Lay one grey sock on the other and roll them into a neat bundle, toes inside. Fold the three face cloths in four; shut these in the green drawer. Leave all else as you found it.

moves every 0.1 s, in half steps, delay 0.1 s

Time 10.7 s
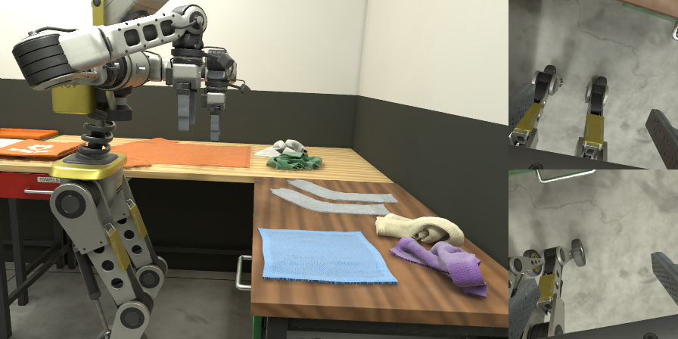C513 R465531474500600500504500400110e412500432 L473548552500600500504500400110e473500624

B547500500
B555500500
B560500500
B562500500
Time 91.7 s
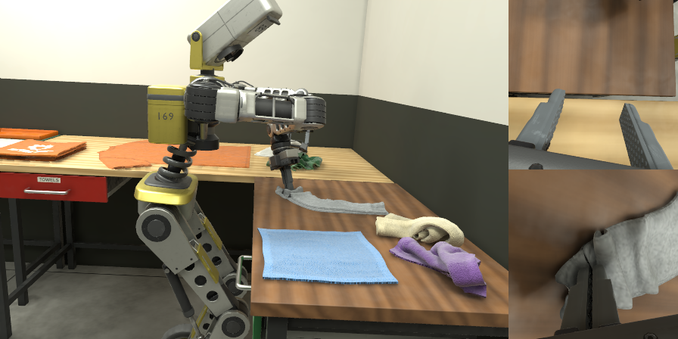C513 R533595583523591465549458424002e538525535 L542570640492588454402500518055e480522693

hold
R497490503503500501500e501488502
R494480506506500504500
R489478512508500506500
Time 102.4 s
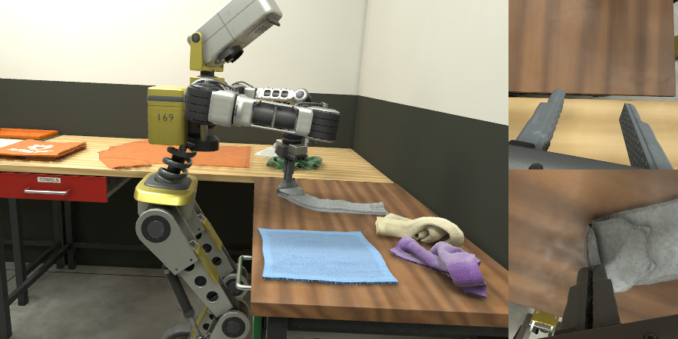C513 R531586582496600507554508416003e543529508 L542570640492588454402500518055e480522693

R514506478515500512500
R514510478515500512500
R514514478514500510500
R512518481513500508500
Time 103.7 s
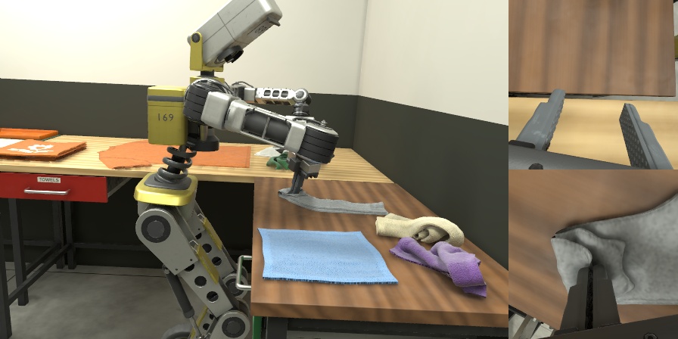C513 R536593573485596523552528419003e538538489 L542570640492588454402500518055e480522693

R506500492476500485500
R502486493476500485500
R499476503478500486500
R491480516483500489500
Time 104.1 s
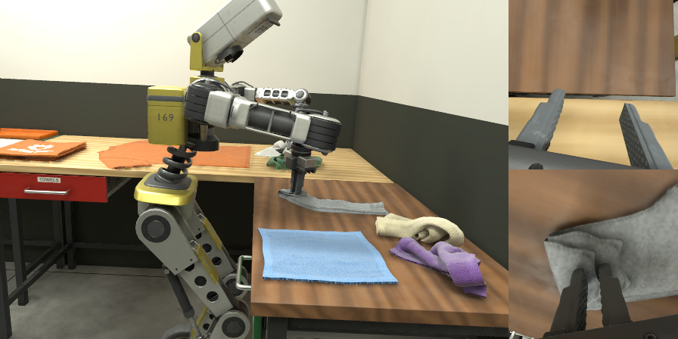C513 R536593572496600506554507416014e541533497 L542570640492588454402500518055e480522693

R485490524487500492500
R487504517
R494516506
R498522501503500501500
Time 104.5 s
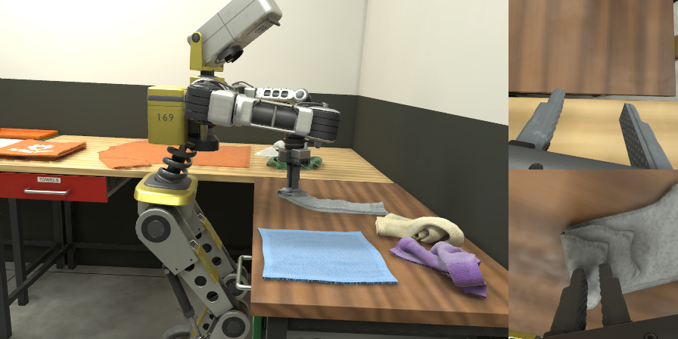C513 R534590576503600496554495416014e543530507 L542570640492588454402500518055e480522693

R499520503
hold
R500500500500500500506
R499484503494500496500
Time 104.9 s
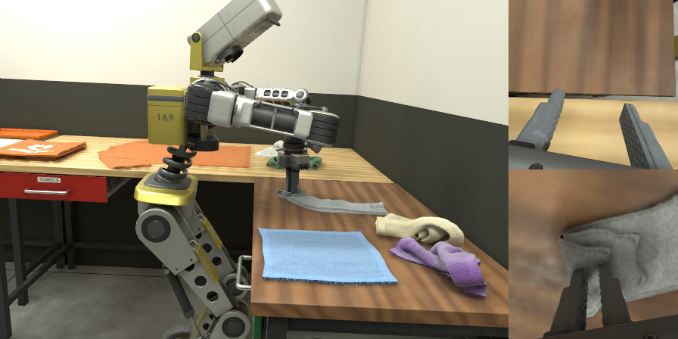C513 R534594576502600497554496416014e542532507 L542570640492588454402500518055e480522693

R498470505487500492521
R495476510478500486500
R491490512475500483500
R494498508483500489500
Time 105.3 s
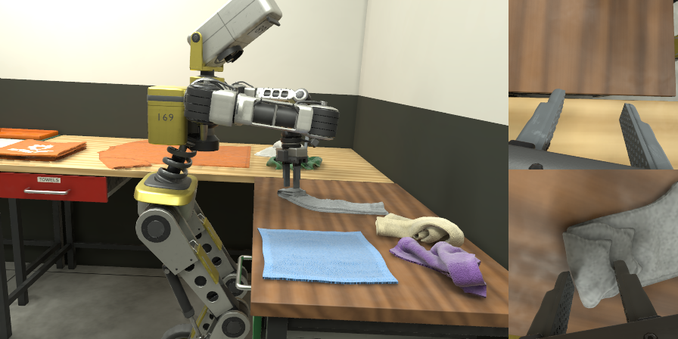C513 R533590577508599487554485417041e543528514 L542570640492588454402500518055e480522693

R499500503494500496500
hold
hold
hold
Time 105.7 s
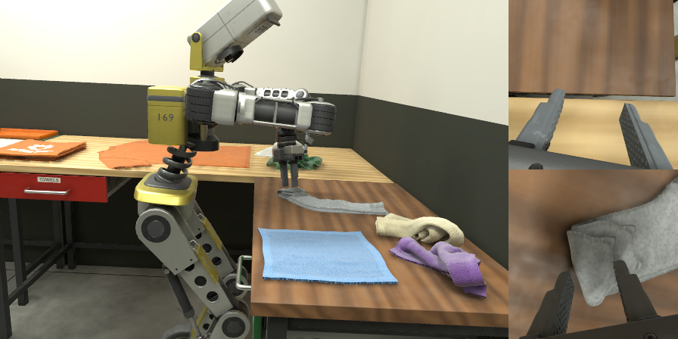C513 R532589578513597480553476419041e542527520 L542570640492588454402500518055e480522693

R500516500503500501505
R498528501503500503500e499508498
R498528501503500503500e499508498
R500518500501500502493
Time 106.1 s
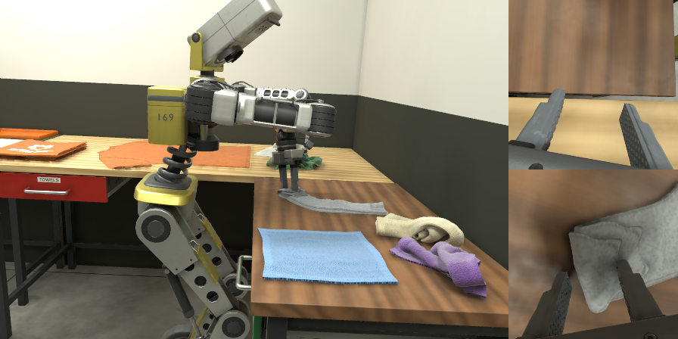C513 R532593578512597481553478418046e542528520 L542570640492588454402500518055e480522693

R502510499497500499500
R503504497497500497493
R503502497494500496500
R502500495492500494490
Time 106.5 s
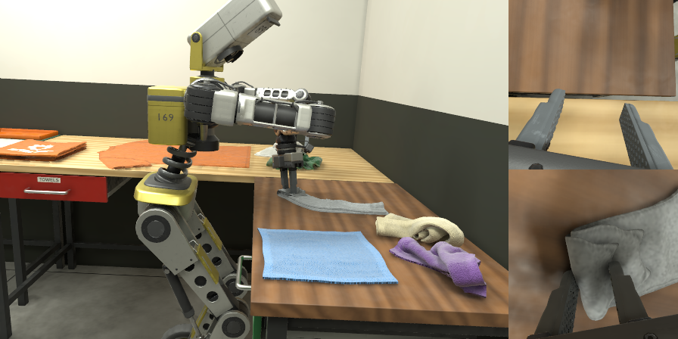C513 R533595578513597480553476419032e542529520 L542570640492588454402500518055e480522693

R503500497488500491490
R503500497487500492496
R503500497487500492500
R502500495487500492493
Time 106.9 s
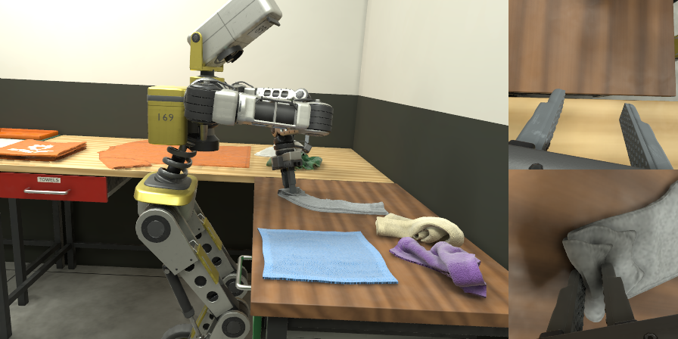C513 R533595577518594471551466421018e541528525 L542570640492588454402500518055e480522693

R501500497488500491500
R501500497488500491494
R502500495492500494495
R502498495
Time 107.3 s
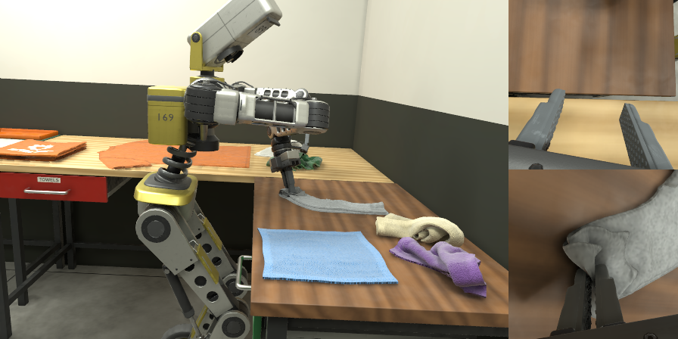C513 R534595577524590463549455425006e540527530 L542570640492588454402500518055e480522693

hold
hold
hold
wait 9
R500490500511500507500
